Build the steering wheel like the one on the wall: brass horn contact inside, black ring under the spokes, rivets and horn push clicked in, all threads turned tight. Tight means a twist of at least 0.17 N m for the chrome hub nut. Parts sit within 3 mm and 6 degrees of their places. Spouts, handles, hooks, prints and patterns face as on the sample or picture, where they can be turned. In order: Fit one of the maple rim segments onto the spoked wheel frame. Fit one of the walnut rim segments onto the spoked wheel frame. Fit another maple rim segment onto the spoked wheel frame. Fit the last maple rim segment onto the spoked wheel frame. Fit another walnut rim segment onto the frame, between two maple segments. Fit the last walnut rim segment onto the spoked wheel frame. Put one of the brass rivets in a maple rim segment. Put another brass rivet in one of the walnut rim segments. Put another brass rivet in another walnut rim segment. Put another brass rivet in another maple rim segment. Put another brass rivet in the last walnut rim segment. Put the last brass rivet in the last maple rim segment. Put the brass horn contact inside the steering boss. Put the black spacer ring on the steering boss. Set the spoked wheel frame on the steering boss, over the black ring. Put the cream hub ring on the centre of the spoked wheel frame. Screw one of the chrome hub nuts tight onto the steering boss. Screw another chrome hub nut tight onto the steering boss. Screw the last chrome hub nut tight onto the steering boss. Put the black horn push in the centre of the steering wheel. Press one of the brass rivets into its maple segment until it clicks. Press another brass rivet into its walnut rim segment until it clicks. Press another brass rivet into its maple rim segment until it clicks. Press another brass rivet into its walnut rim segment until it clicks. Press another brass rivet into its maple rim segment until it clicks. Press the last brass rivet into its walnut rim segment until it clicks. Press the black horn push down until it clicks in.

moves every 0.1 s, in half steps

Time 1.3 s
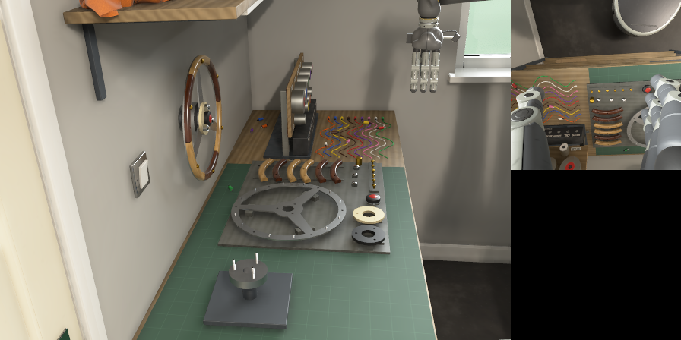C525 R633631695500600500472500404152t500408676i530590678m500590678r470590678e702556624

hold
B499500497
B497500488
B494500475
B491500463
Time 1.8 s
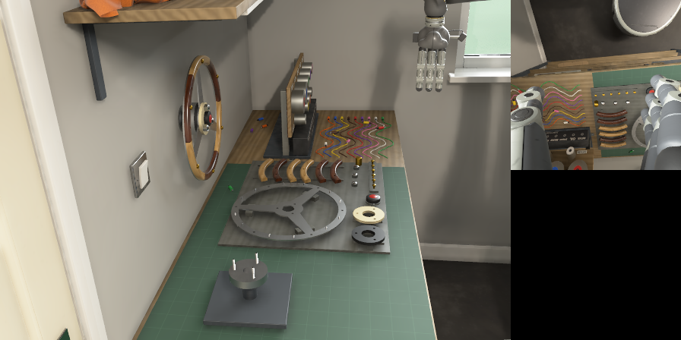C525 R642631698500600500467500405152t500408676i530590678m500590678r470590678e706556624

R504500502 B489500453
R504500502 B486501443
B484501435
R504498500 B483501431
B482501427
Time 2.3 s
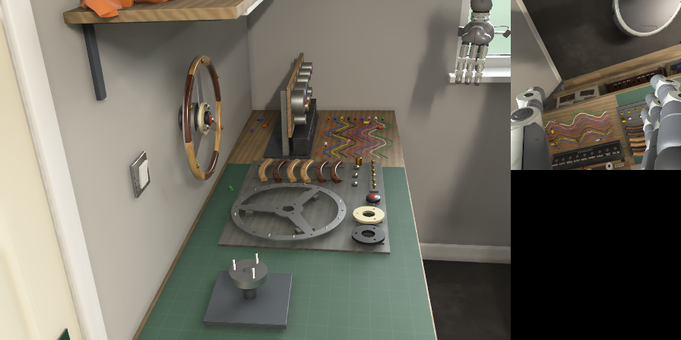C525 R685631707500600500446500416152t500408676i530590678m500590678r470590678e728556621

B482501425
B482501425
B482501426
B483501430
B485501437
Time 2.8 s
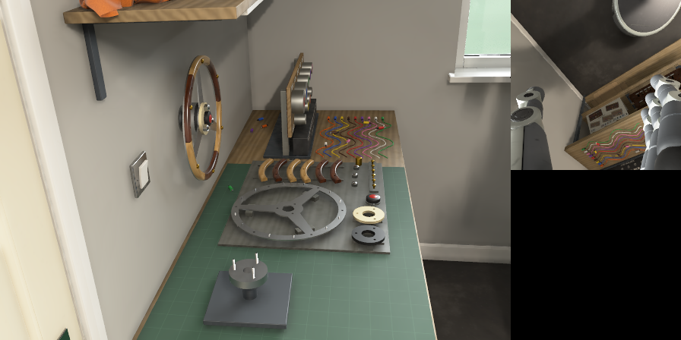C525 R736631705500600500425500434152t500408676i530590678m500590678r470590678e753556609

R498500499 B486501445
B488501454
R498500499 B491501464
R497500501 B494501476
R495500502 B497500489
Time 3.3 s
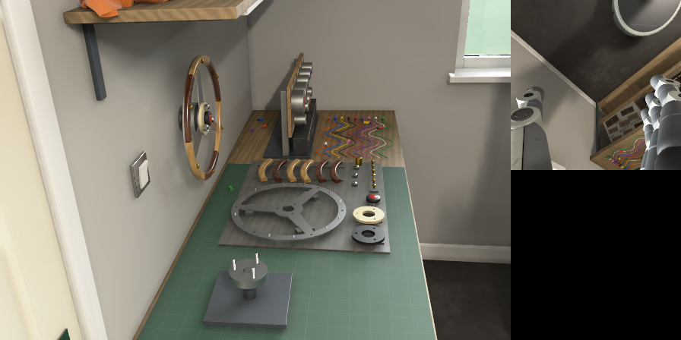C525 R761631698500600500416500446152t500408676i530590678m500590678r470590678e766556599

R495500502 B503500498
B512500502
B522501504
B533501506
R497500501 B543501505
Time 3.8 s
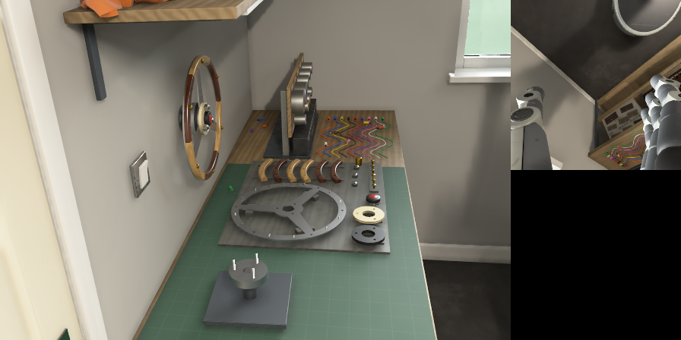C525 R752631708500600500417500444152t500408676i530590678m500590678r470590678e761556607

B551500506
B557501508
B562501511
B564501510
B564501509
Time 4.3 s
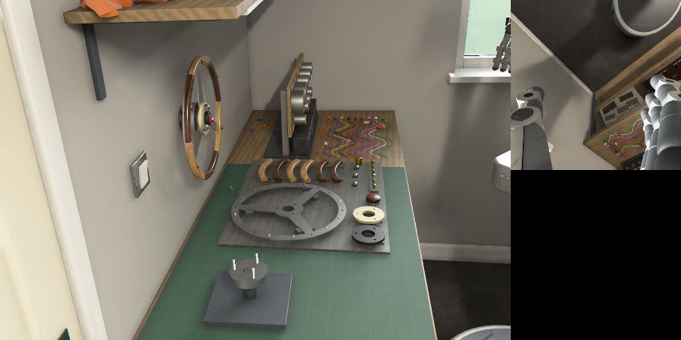C525 R727631736500600500419500441152t500408676i530590678m500590678r470590678e741556635

B563501510
B560501509
B555500508
B548500507
B539500507
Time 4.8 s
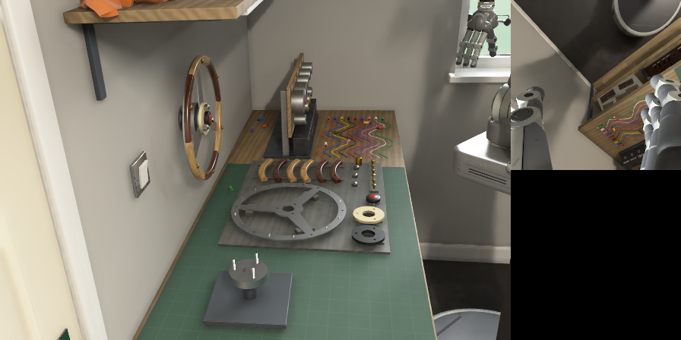C525 R703631761500600500421500439152t500408676i530590678m500590678r470590678e719556661

B529500506
B519500503
B508500502
B502500507
B500500517
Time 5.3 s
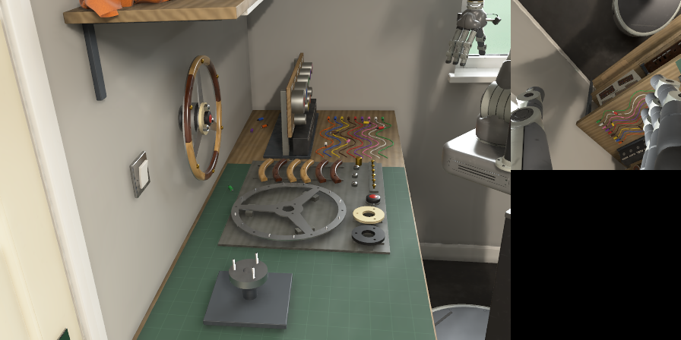C525 R697631766500600500422500437152t500408676i530590678m500590678r470590678e713556669

B501500530
R495502502 B501500541
R496500500 B502500550
B502500558
B502500565
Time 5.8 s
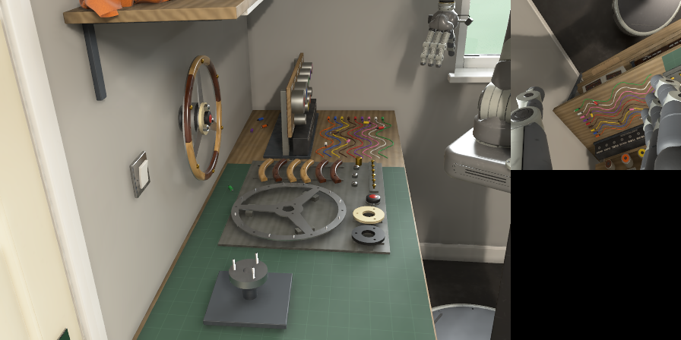C525 R667631767500600500435500424152t500408676i530590678m500590678r470590678e703556674

R498500499 B502500570
R498500499 B503500574
B503500575
B503500575
B502500573
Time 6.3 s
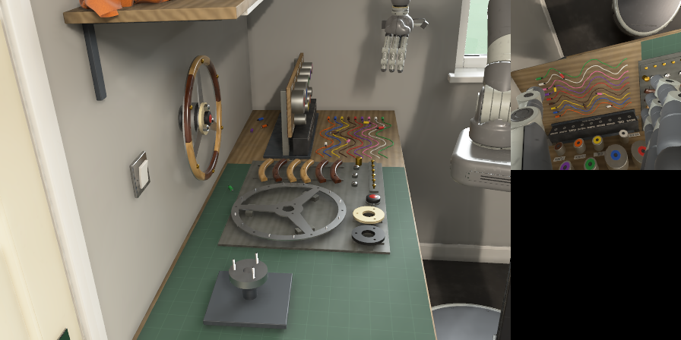C525 R622631758500600500459500409152t500408676i530590678m500590678r470590678e683556678

B502500569
B502500563
B502500555
B502500546
B502500536
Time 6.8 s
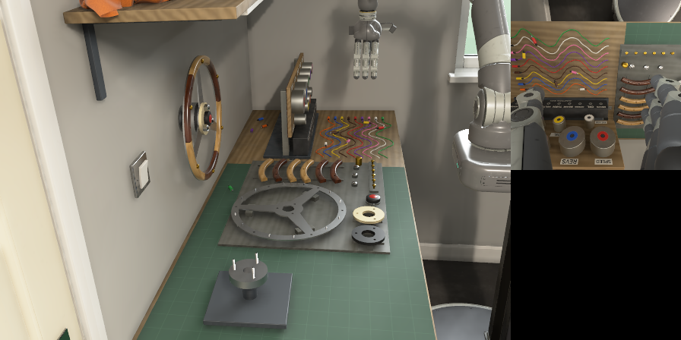C525 R592631742500600500480500402152t500408676i530590678m500590678r470590678e667556677

R502500501 B501500525
R504500502 B500500513
hold
hold
R500500500
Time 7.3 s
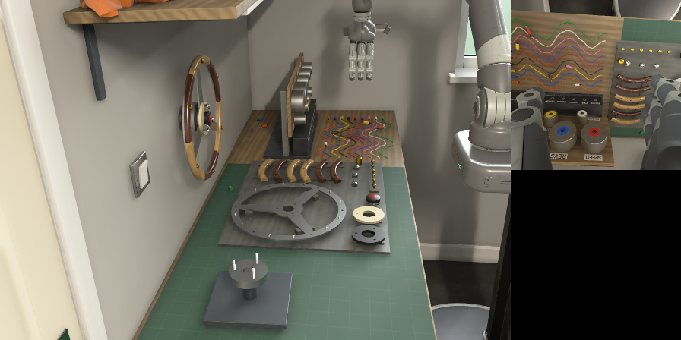C525 R588631739500600500483500401152t500408676i530590678m500590678r470590678e664556677

hold
hold
R483508490500508500500t500508500i500492500m500492500r500492500
R464518478500516500500t500512500i500488500m500488500r500488500
R450524470500522500500t500511500i500489500m500489500r500489500
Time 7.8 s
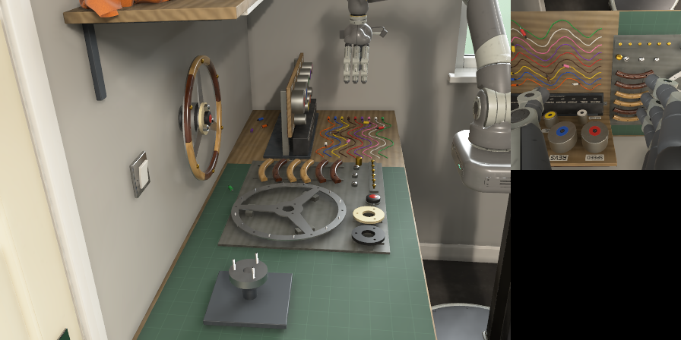C525 R583634736500600500475500403140t500417677i530580679m500580679r470580679e662557677

R446526465500524500500t500509499i500490499m500490499r500490499
R446528465500526500500t500507499i500489499m500489499r500489499
R444530465500526500500t500507500i500489500m500489500r500489500
R442530464500526500500t500507500i500488500m500488500r500488500
R442528464502526501500t500507500i500488500m500488500r500488500
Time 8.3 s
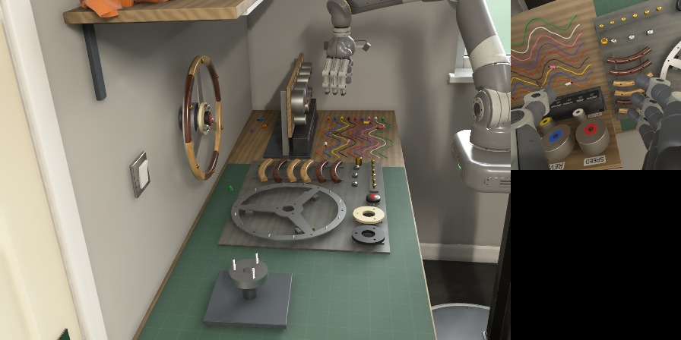C525 R567642726501600500451500413113t500427676i530563678m500563678r470563678e653559678

R442528464502526501500t500508500i500488500m500488500r500488500e469514510
R445528463499526502500t500508499i500488500m500488500r500488500e466516511
R444528465499526502500t500509499i500488500m500488500r500488500e463514504
R442528464500524500500t500510500i500488500m500488500r500488500e459516503
R441528465500524500500t500511500i500488500m500488500r500488500
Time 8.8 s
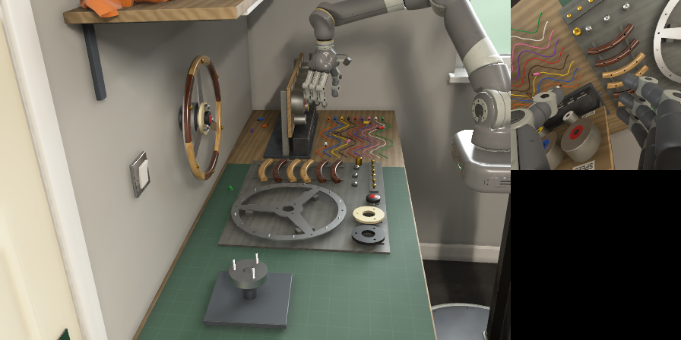C525 R551650716501600500431500428083t500439676i530545678m500545678r470545678e642563680

R442530468501526503500t500511500i500488500m500488500r500488500
R444532469501526503500t500511500i500488500m500488500r500488500
R442532468500524500500t500512500i500488500m500488500r500488500
R440534472500524500500t500512500i500489500m500489500r500489500
R440534472501524503500t500512500i500495500m500495500r500495500
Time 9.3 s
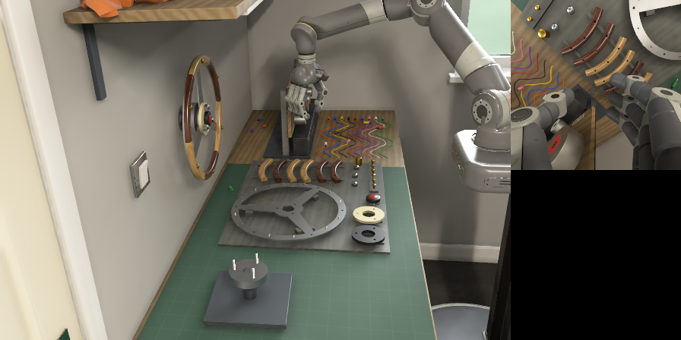C525 R534659708501600500415500447049t500456676i530528678m500528678r470528678e628569680

R443534475501522503500t500512500i500496500m500496500r500496500
R442536477499522502500t500512500e452536504
R440538478499522502500t500512500e453540502
R441538481501522503500t500509498i500494499m500494499r500494499
R442538482501520503500t500503500i500499500m500499500r500499500
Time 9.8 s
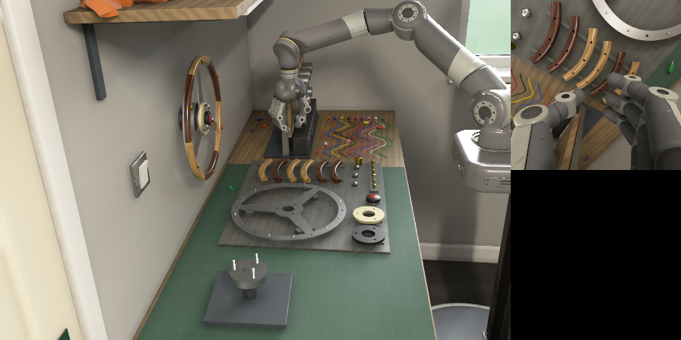C525 R518669702500600500406499467029t500471675i530523678m500523678r470523678e614579679

R441540483501520503500t500507498i500497499m500497499r500497499
R442542488501520503500t500502500i500502500m500502500r500502500
R443542490499518502500
R443544490499518502500t500499501
R443546493501516503500
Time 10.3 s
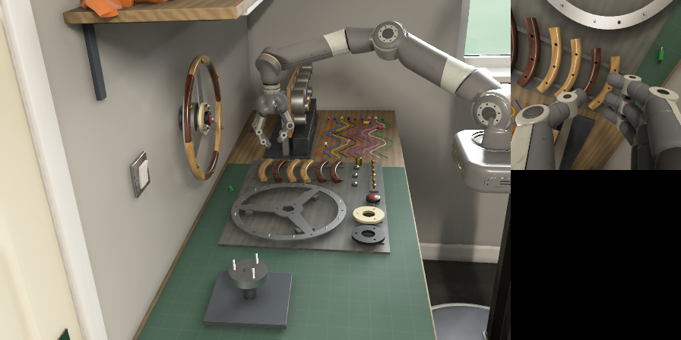C525 R502681698499600499401499485028t500473675i530524678m500524678r470524678e598593675

R444548496503516504500
R451550497501514503500
R459558498501510503500
R470564499501508503500
R482558500
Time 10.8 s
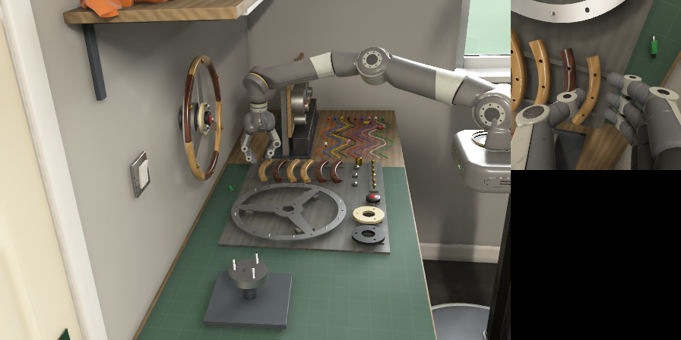C525 R491697698498600499400498495029t500473676i530525678m500525678r470525678e586611669

R493546501501502503500
R497524501
R500506500
hold
hold
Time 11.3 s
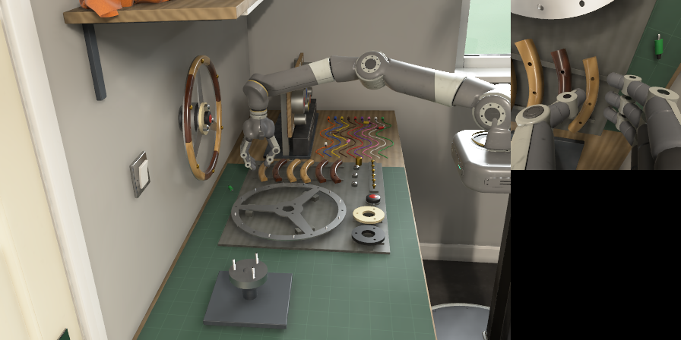C525 R490702698497600500400497496029t500473676i530525678m500525678r470525678e585614669

R502514501
R503528499e500516509
R503534499
R502530501
R502522501
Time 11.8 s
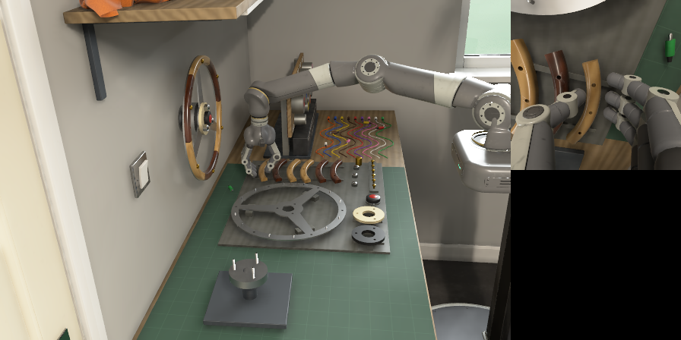C525 R490709698497600500400497496029t500473676i530525678m500525678r470525678e585618670

R500516500
hold
hold
hold
hold
Rt500504500i500497500m500497500r500497500
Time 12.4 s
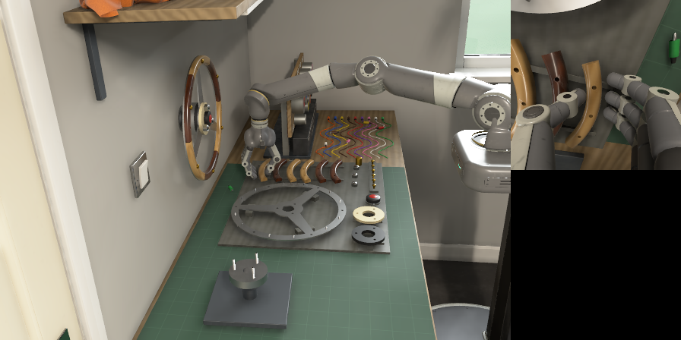C525 R490710698496600500400496496029t500473676i530525678m500525678r470525678e585619670

Rt500505500i500496500m500496500r500496500
Rt500505500
Rt500505500i500496500m500496500r500496500
Rt500500499i500496500m500501500r500496500
Rt500499500i500496500r500496500
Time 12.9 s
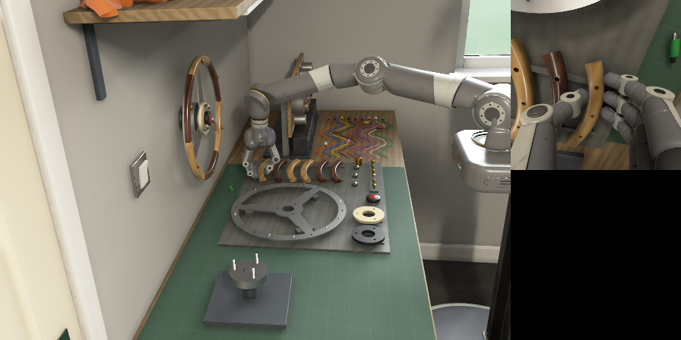C525 R490710698496600500400496496021t500477676i530520678m500522678r470519678e585619670

Ri500501500r500496500
Rt500501500i500501500r500501500
Rt500507498i500498499m500497499r500499499
Rt500513495i500494498m500494498r500496498
Rt500515495i500492498m500492498r500493498
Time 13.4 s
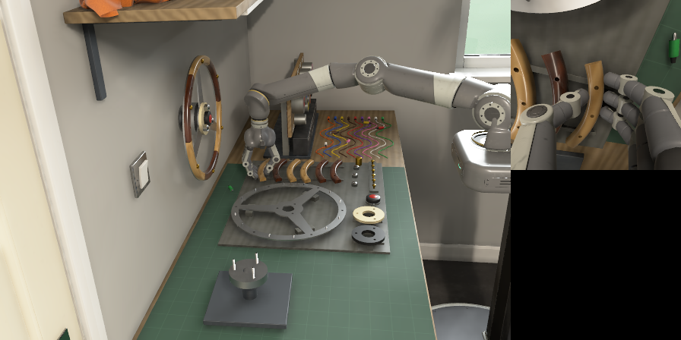C525 R490710698496600500400496496020t500478675i530520678m500521677r470518678e585619670

Rt500513495
Ri500492498r500492498
hold
hold
R501478498
